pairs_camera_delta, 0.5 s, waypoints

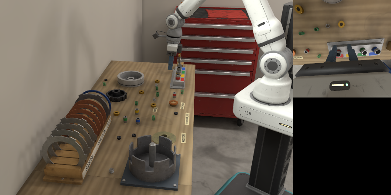R 118 -156 1623, -7 89 45, 13 -44 89, 31. Base. Camera 666, 0 -90 -44

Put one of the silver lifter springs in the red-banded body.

position x=-68 y=+55 z=-17 rotation rx=-0.5 ry=+1.4 rz=-2.9
